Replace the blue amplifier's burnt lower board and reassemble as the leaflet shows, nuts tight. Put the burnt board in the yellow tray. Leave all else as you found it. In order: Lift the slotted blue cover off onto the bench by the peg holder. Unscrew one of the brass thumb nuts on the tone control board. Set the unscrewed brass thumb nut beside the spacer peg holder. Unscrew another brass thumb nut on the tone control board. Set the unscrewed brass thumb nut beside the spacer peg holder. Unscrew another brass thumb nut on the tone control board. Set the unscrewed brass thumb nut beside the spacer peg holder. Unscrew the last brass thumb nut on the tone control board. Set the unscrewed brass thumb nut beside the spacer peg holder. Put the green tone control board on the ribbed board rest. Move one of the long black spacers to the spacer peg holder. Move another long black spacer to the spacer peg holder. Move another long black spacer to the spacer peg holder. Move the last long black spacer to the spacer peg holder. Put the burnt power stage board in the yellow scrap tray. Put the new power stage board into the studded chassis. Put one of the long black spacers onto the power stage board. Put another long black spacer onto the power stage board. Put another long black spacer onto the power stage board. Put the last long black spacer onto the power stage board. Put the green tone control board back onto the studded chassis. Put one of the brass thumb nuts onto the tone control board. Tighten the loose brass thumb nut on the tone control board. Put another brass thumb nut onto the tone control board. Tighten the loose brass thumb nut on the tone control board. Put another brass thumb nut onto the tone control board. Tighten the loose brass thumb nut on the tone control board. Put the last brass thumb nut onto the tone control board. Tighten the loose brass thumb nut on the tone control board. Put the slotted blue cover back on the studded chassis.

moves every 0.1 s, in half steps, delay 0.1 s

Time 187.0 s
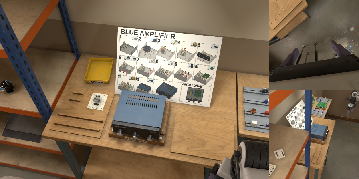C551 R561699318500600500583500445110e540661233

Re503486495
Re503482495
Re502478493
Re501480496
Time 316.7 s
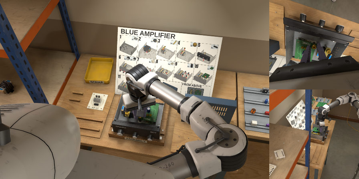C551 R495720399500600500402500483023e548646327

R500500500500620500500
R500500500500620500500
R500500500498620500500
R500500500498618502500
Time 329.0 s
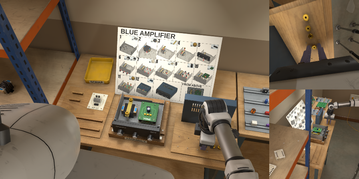C551 R555735375500600500479500402023e552659287

R500456500
R496438502
R486432505500500500540
R465440514500500500540
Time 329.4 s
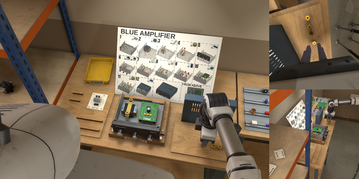C551 R554725375500600500479500402023e552654286

R445456523500500500540
R418466534500500500540
R398472540500500502540
R387474548500500500537
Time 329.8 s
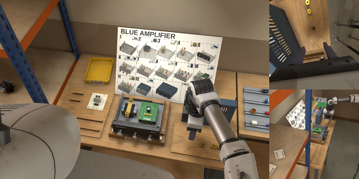C551 R540715381500600500479500402063e551648291

R387478554500500500500
R392486564e497496596
R400494573
R412500571
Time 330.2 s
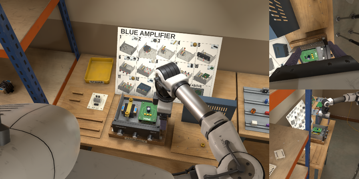C551 R519711392501600500479500402093e551644308

R425500562
R446500543
R466500528
R485500513
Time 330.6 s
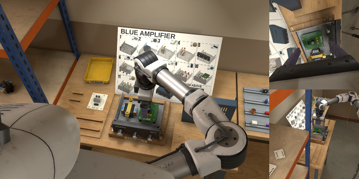C551 R502711406501600500479500402098e548644328

hold
hold
R510512499
R518528497500498500500
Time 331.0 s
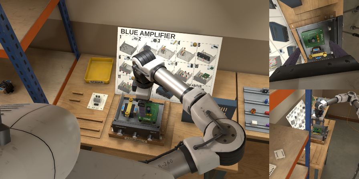C551 R501711407500600500479500402098e547644330

R516538497
R508540498
R500536500
R498530500
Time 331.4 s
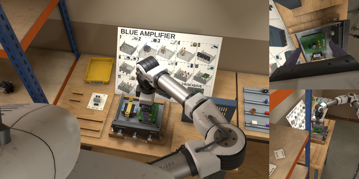C551 R504720406500600500480500402098e548648329

R500518500
R502510500
hold
hold
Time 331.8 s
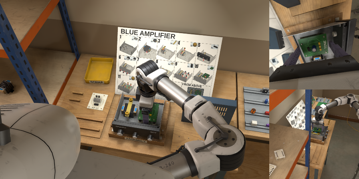C551 R504723406500600500480500402098e548650330

R500500500500500502485
hold
R500500500500500500500
hold
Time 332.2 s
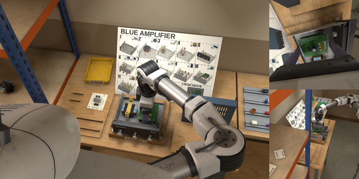C551 R504723406500600500480500402097e548651329

hold
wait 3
R500494500
R500484500
R500474500
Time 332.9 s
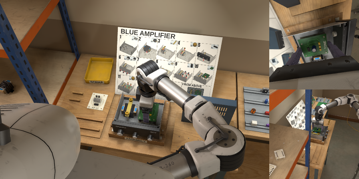C551 R504723406500600500480500402087e548650329

R498466500
R492456500
R480452499
R454464497
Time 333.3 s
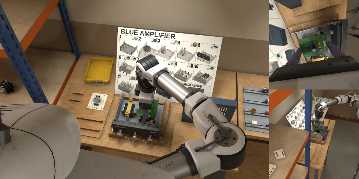C551 R503715406500600500480500402087e548646329

R426480498
R398492496
R382498496
R374500495
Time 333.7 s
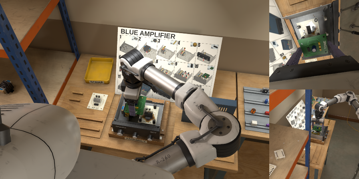C551 R491710406500600500480500402087e544642336

R372502493
R374508493
R376518495
R378530495
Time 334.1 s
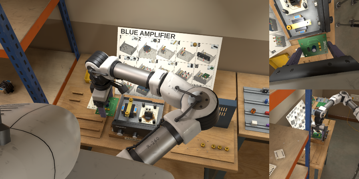C551 R460711405500600500480500402087e533640354

R382538496
R398542496
R420542498
R448550497500500502500
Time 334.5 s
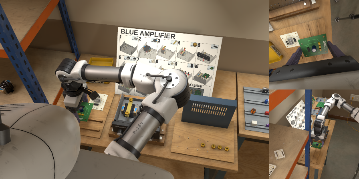C551 R435719404501600500480500402087e517643371

R470556498
R488554499
R496546500
R500526500
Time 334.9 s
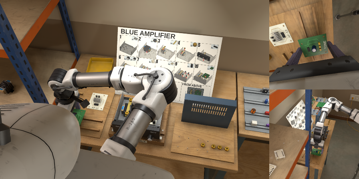C551 R427730404500600500480500402087e511649378

R500508500
hold
hold
R500502500
R500504500
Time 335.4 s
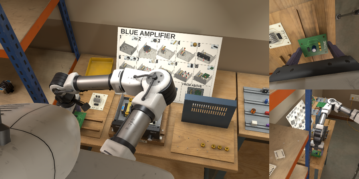C551 R427734404500600500480500402087e510651378

R500506500
R500508500
R500508500
R500500500
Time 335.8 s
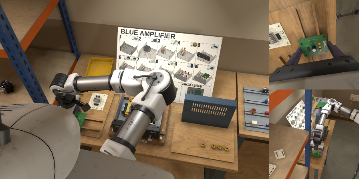C551 R427735404500600500480500402087e510652378

hold
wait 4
R500500500500500500511
hold
hold
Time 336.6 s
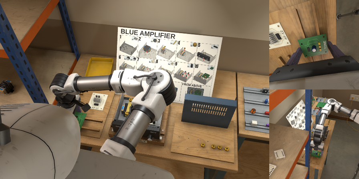C551 R427735404500600500480500402087e510652378

hold
hold
hold
R502480500
R504460500
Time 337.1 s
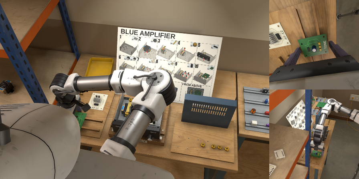C551 R427735404500600500480500402098e510652378

R514448503
R530446506500500500460
R553452513500500500460
R575460518500500500460
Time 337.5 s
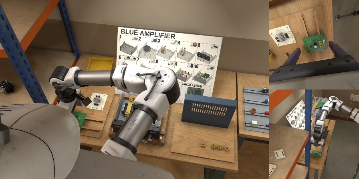C551 R431725405500600500480500402098e514646375

R591462521
R601462524
R609468524
R611474522
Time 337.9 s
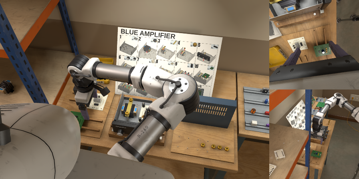C551 R449716409499600500480500402098e526642363

R613486520500500498460
R613496518500500498460
R613502518500500498466
R609502518
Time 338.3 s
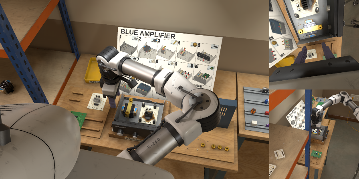C551 R474712413500600500480500402044e537642349

R593502513
R576502510
R552502509
R530500506
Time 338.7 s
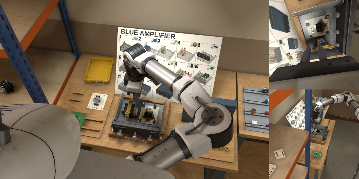C551 R495713416500600500480500402024e542643340

hold
R502500500
hold
hold
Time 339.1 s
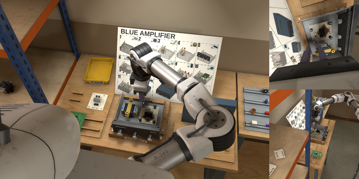C551 R499713417500600500480500402024e543644339

R500516500
R500530500
R500540500
R500542500
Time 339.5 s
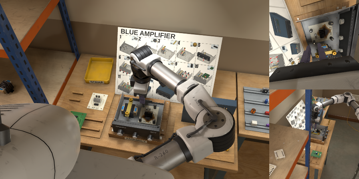C551 R499716417500600500480500402024e543645339

R500536498
R500524500
R500514500
R500508500
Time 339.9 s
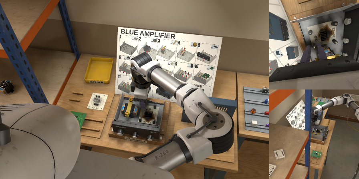C551 R499724417500600500480500402024e544649340

hold
hold
R500500500500500500483
hold
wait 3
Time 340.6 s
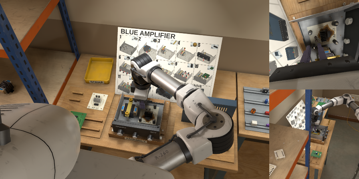C551 R499725416500600500480500402024e544649340

hold
hold
hold
R500488500
R500472500
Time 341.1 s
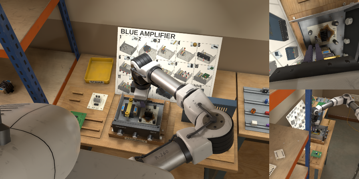C551 R499725417500600500480500402011e544649340

R500454500
R502444498
R506444494
R517452485
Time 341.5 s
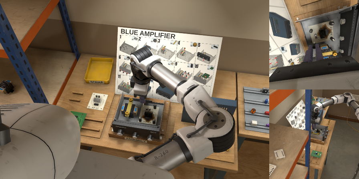C551 R499717417500600500480500402011e543645339

R536470468
R557486451
R578496434
R590500423
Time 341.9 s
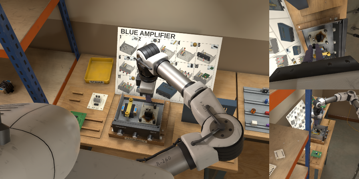C551 R506708410500600500480500402011e546641329

R592508421
R592518423
R592536427
R590550433
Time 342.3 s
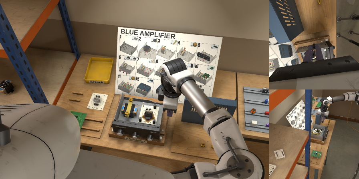C551 R524709395500600500480500402011e551643306

R579554442
R565552453
R544556468
R525558481
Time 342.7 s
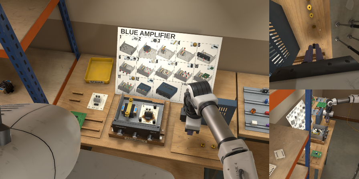C551 R542720381500600500480500402011e552649291

R510554493
R502544498500500500513
R498526500
hold
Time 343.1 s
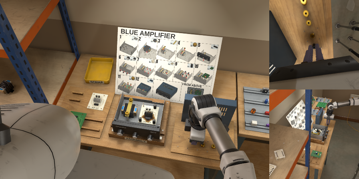C551 R546733377500600500480500402011e552654289

R500502500
hold
hold
hold
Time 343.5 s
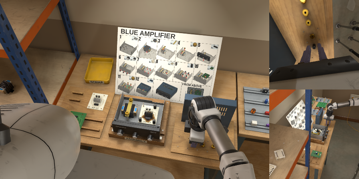C551 R546734377500600500480500402024e552655290

hold
R500482500
R500462500e498488496
R496444502
R488436505
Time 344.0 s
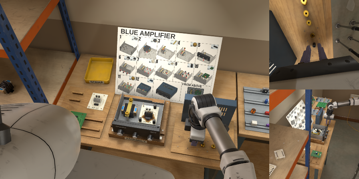C551 R546731377500600500480500402024e552654289

R471442510
R451456515
R427466524
R410470531
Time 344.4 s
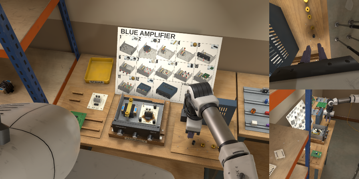C551 R540718379500600500480500402024e551647291

R400476539
R394484542
R393494546
R397500546
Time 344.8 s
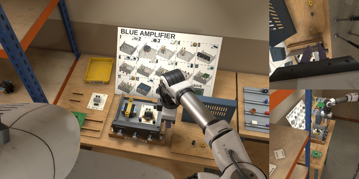C551 R522713386500600500480500402024e551643304

R410502543
R426502536
R449500523
R467500514
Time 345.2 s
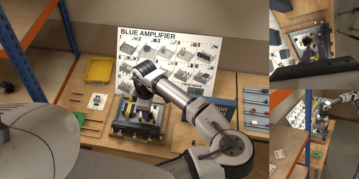C551 R499713397500600500480500402024e548642323

R486500507
hold
hold
R500514500
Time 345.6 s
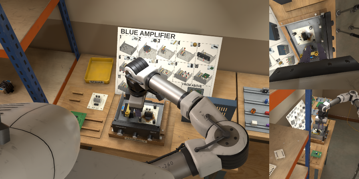C551 R495713399500600500480500402024e547642327

R500530500
R500540500
R500542500
R500536500
